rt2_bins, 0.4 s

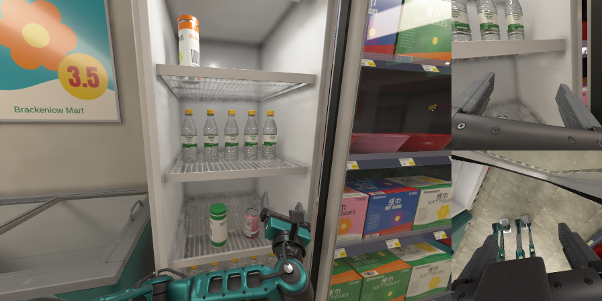R 483 -226 322, 0 0 -100, 0 -100 0, 94. L 570 155 239, 90 35 26, 41 -87 -27, 94. Camera 117 53 477, 81 56 -17, 57 -82 0

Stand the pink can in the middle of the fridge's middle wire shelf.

0 128 128 128 128 128 128 0 108 167 113 86 144 161 0
